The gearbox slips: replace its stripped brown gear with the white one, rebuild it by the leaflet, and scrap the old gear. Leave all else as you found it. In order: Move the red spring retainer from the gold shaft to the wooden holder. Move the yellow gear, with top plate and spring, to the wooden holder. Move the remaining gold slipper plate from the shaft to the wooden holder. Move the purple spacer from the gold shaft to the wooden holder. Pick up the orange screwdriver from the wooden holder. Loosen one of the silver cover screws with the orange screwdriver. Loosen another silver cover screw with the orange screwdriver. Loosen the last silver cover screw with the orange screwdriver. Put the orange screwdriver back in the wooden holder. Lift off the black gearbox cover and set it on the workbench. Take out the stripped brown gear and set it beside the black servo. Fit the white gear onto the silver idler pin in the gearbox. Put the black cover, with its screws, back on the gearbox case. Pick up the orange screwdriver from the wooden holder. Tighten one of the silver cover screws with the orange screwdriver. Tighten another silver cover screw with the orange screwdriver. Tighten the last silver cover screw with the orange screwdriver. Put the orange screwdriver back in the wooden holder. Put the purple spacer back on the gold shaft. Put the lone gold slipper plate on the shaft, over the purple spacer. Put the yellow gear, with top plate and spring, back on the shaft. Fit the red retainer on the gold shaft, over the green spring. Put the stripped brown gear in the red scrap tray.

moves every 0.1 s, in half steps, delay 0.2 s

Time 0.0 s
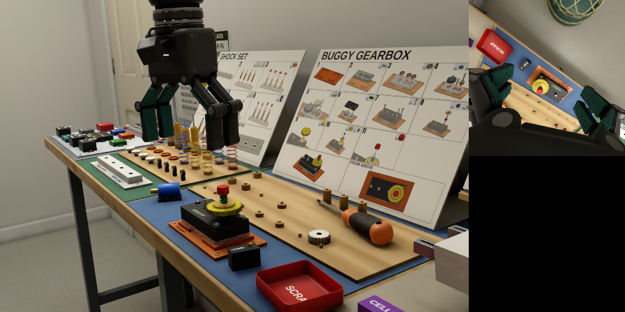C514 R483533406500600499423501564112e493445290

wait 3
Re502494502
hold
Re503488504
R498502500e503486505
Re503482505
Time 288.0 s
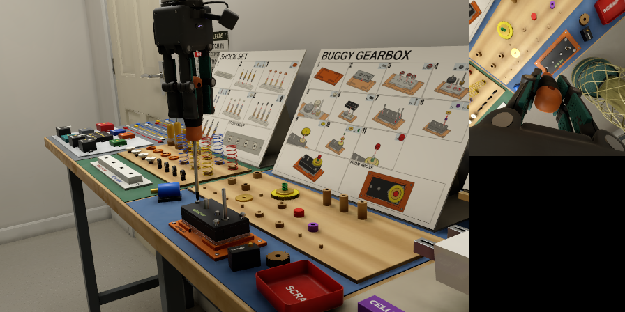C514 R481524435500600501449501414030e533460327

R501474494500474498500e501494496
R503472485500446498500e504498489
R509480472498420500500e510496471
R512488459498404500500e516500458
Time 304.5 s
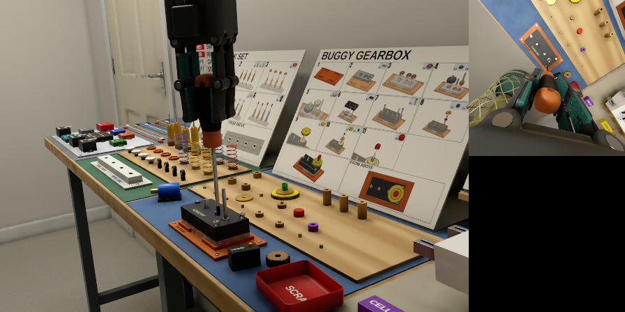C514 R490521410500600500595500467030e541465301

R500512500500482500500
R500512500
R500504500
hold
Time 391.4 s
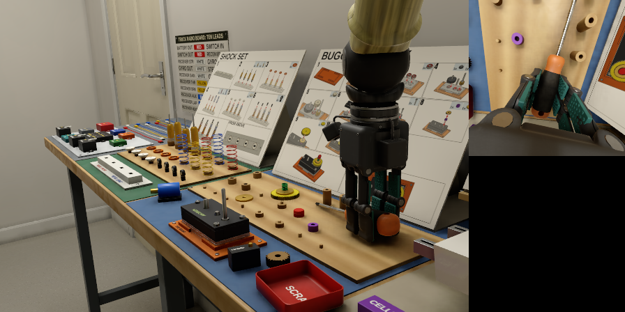C514 R545567412500600501592500539031e530431320

hold
R498500500500500500510
hold
hold
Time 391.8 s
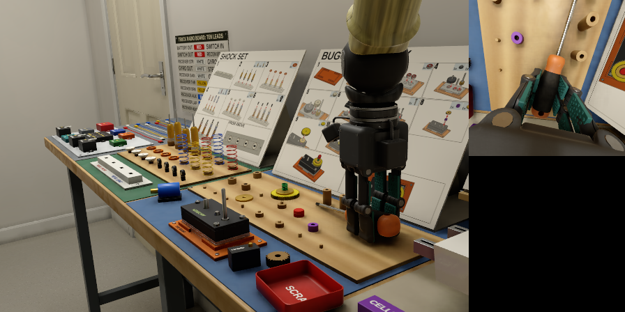C514 R545568412500600500592500539031e529431321

hold
R500486500
R498458500498498498500e497480486
R496446503500478498500
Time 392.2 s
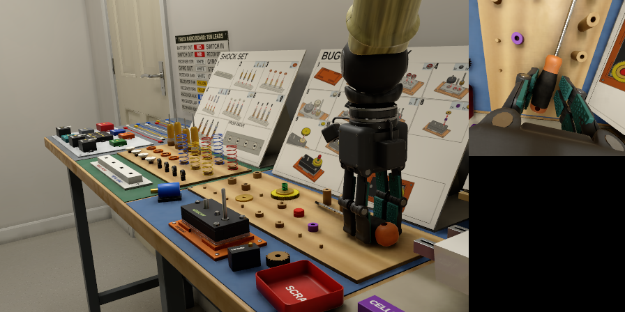C514 R545567412500600500592500539041e529431321

R493456504500444500500
R489472506498418500500e512508477
R486480509498412500500e512516481
R480486512500412500500e509514486
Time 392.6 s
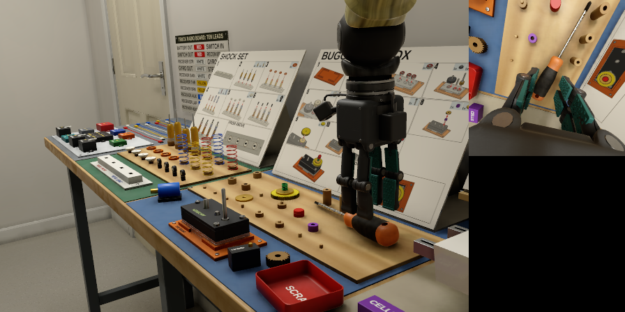C514 R544558412501600500572500569041e530429316

R474490513500412500500e509520494
R473496516500410500500e508520498
R475500515500410500500e506520501
R477500515500412500500e505520505
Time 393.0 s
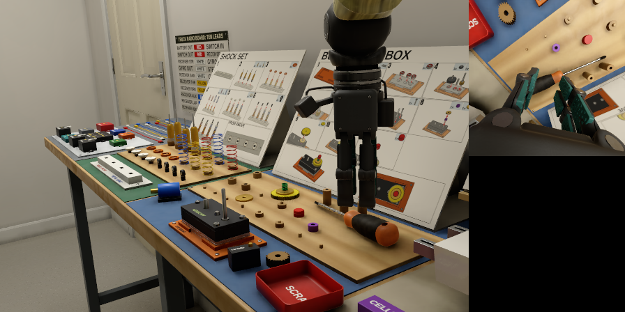C514 R540555415500600500523500597041e532431314

R475500515500412500500e505518503
R475500515500412500500e505520505
R475498515500412498500e505520505
R475500517500410498500e503518505
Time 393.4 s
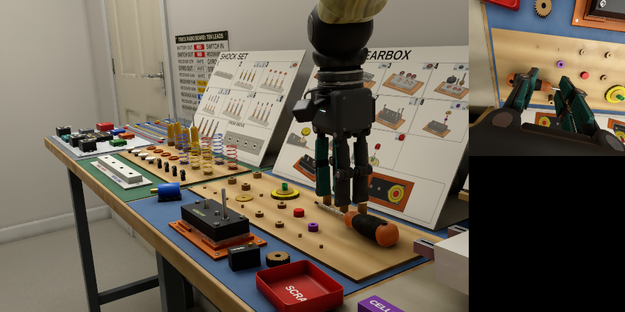C514 R535556418500600500458500591041e533435315

R475500515500412500500e502516508
R473502516500412500500e502518508
R473504516500412500500e504522507
R478508513500428500500
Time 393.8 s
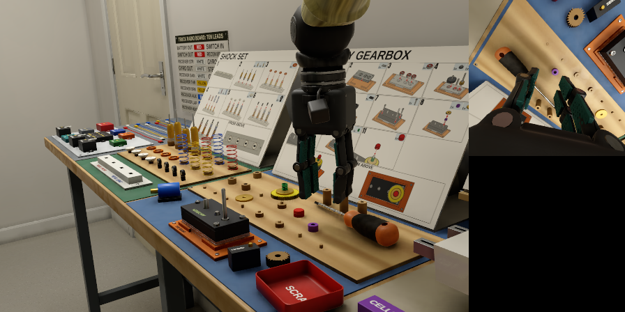C514 R530556421501600500411501545041e533439316

R484512509500452500500
R489514506500476500500
R495508503500490500500
R498502500500498500500
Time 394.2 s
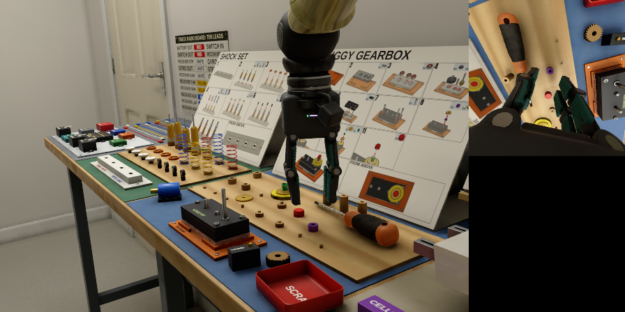C514 R525558424500600500400500500041e534442318

hold
hold
hold
R500520498500500500487
R500538498e503524505
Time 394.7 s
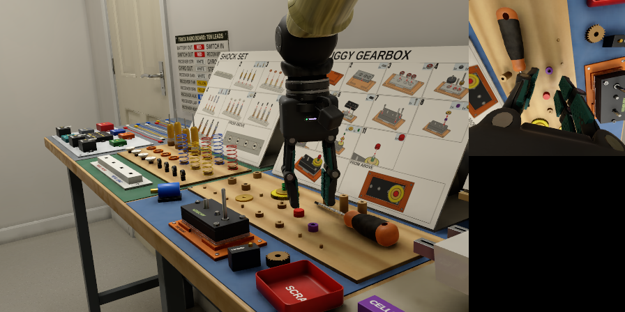C514 R525559424500600500400500498041e533443319

R500542498
R500530500
R500518500
R498510500
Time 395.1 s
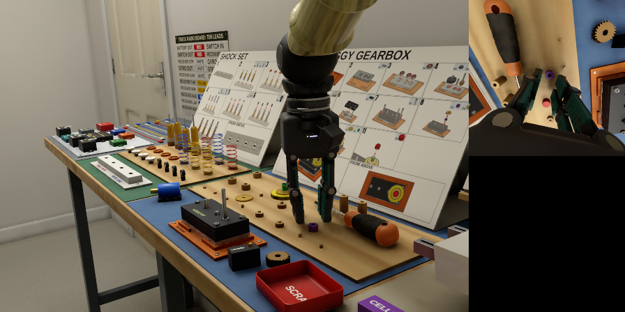C514 R525566424500600500400500498028e534447320

hold
hold
hold
R500500500500500500482
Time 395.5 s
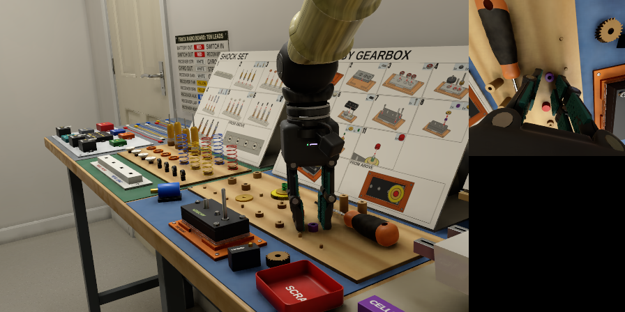C514 R525568424500600500400500498028e534448321

hold
hold
R498498500
R498494500
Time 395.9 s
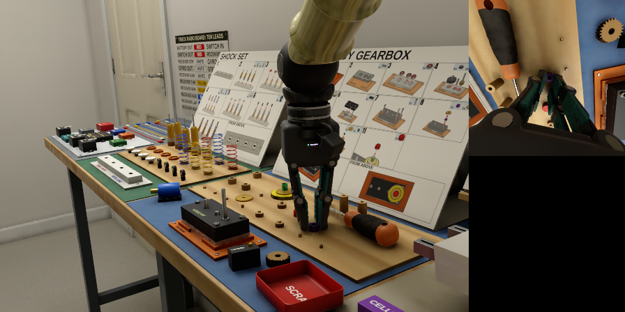C514 R525568424500600500400500498015e534448321

R498476500
R498452500e500476488
R494424499500490500500e500466480
R481412498500478500500e499460476
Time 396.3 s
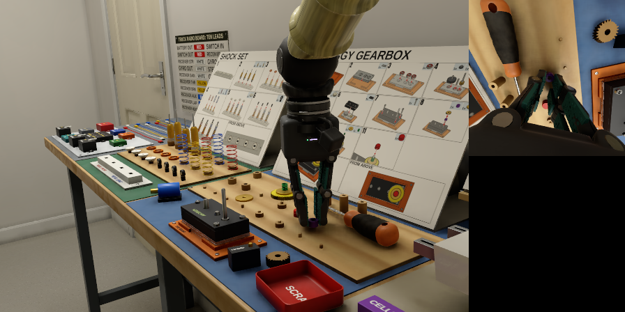C514 R525565424500600500400500498015e534447320

R452430494500466500500e496462482
R423456491498460500500e493472495
R406474489498456500500e493480504
R402480487498458500500e491480508
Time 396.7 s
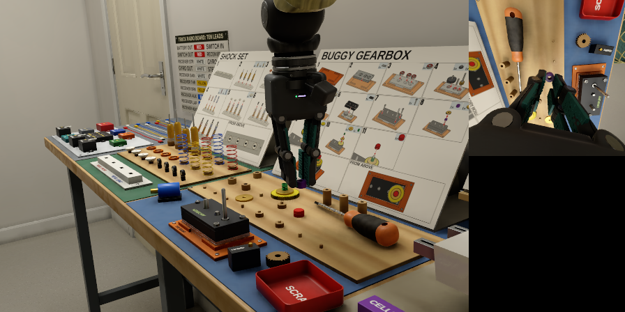C514 R518549423500600501402500480015e534439316

R404482489500464500500e490480512
R410486490500472500500e489484517
R433498491498486502500e491490516
R458508494498496502500e495498513
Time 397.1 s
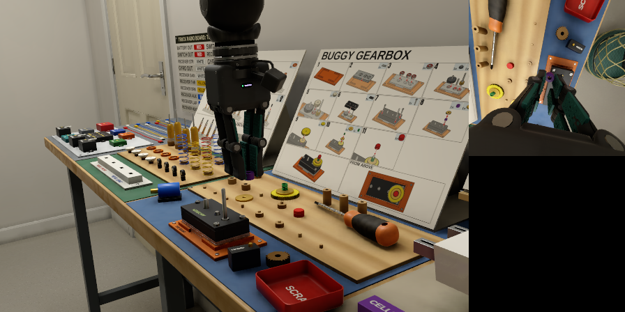C514 R495544420501600501413501451015e531433318

R481510498e499504506
R496506499e501508504
R500502500
hold
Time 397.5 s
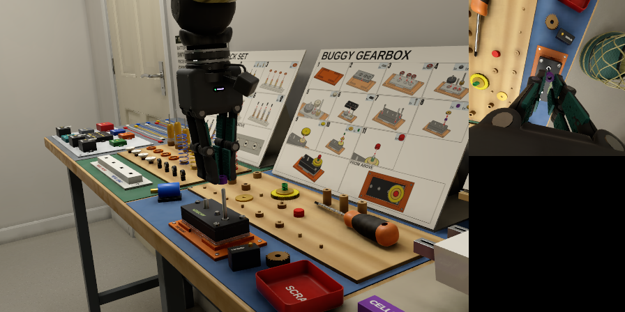C514 R490546419500600500414500449015e530433320

hold
R500502500
R500504500
R502508500
R500510500
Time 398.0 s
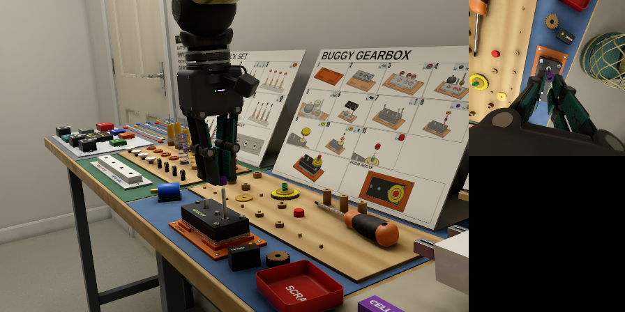C514 R490546419500600500414500449015e530433320

R500510500
R500510500
R500510500
R498510500
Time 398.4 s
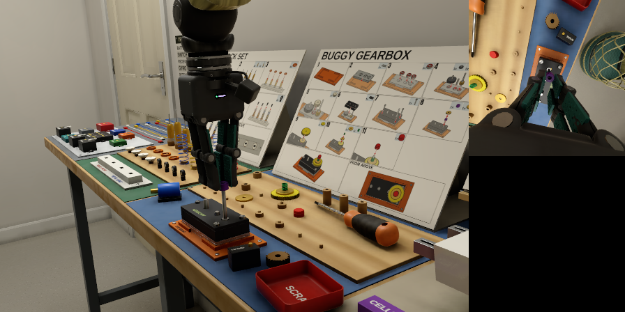C514 R490548419500600500414500449015e530434321

R498510500
R500510500
R500510500
R500510500
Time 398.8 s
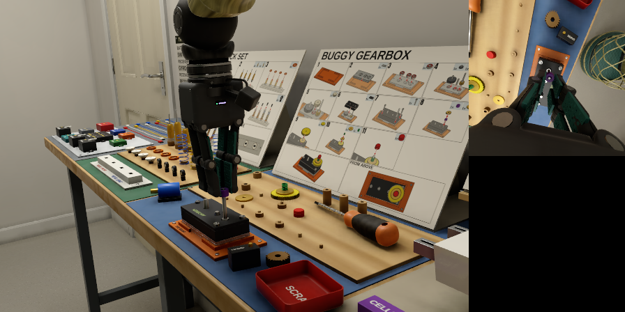C514 R490551419500600500414500449015e530435321

R498510500
R498508500
R498510500
R500510500e502512502
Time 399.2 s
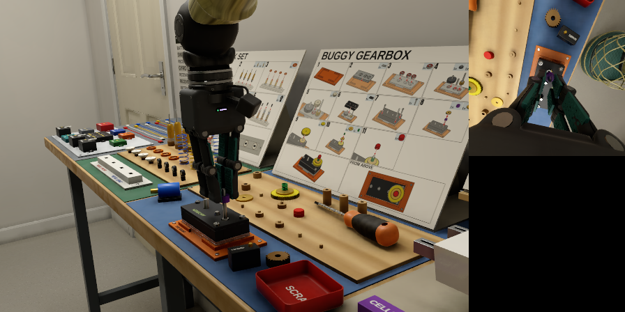C514 R490553419500600500414500449015e530436322

R500510500
R500510500
R498510500
R498510500
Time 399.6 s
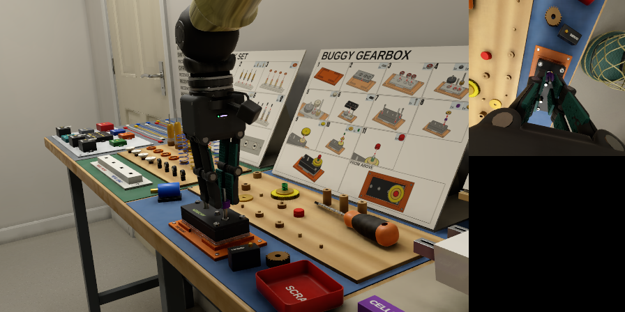C514 R490555419500600500414500449015e531438322

R500510500
R500510500
R500510500
R500510500
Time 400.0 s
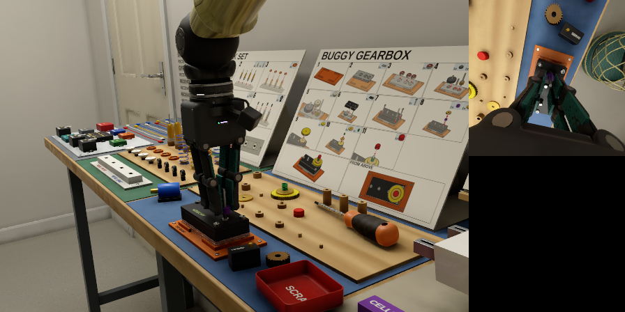C514 R490557419500600500414500449015e531439323

R500510500
hold
R500500500
hold
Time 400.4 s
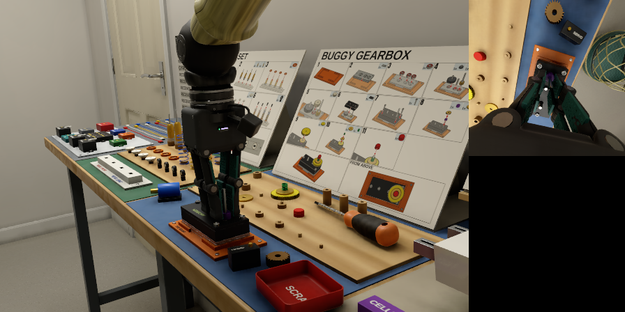C514 R490559419500600500414500449015e531440324

hold
hold
hold
hold
R498500500500500500531
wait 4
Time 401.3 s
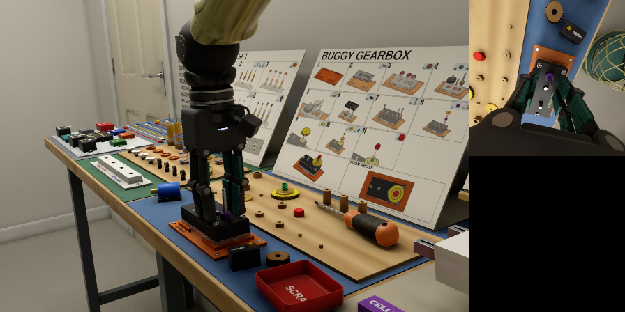C514 R490559419500600500414500449046e531440324

R500484500
R500460500
R500436508500492500500e497472486
R502422522500482500500e494470491
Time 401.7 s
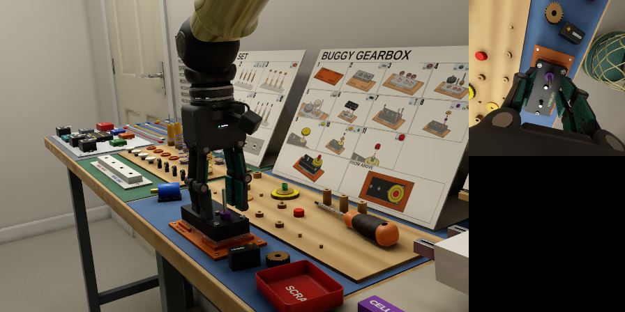C514 R490557419500600500414500449046e530439324

R508442549500468500500e489486517
R512484579500450500500e484518552
R516514599498440498500e480540573
R519522602500438498500e478546574
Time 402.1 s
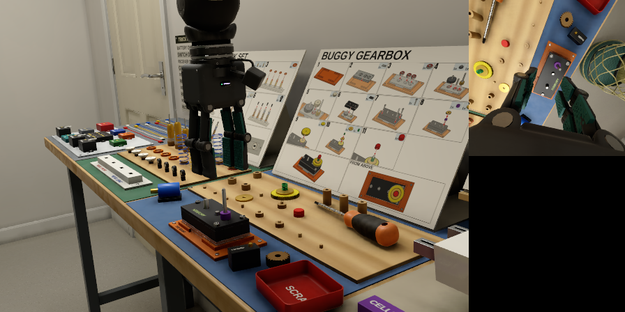C514 R492544429500600500429500430046e528435327

R518522600502436500500e476548572
R518522598502436500500e472550573
R516534589502438498500e473556567
R513554573502440498500
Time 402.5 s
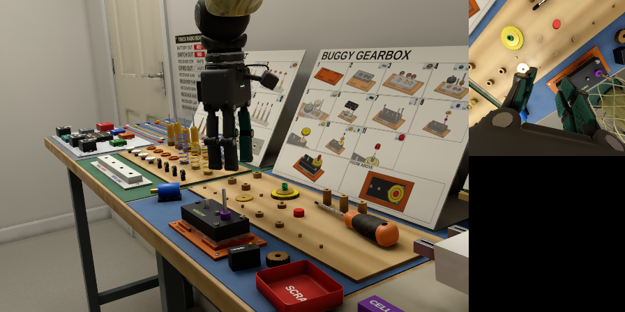C514 R496549451500600499468499405046e523446343

R509560545502454500500
R504550518502476500500
R500532502
R500516498
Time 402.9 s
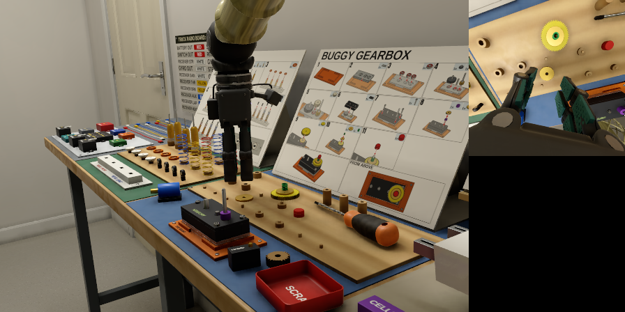C514 R498559461499600499500499400046e519455351

R500506500502500500500
hold
hold
hold
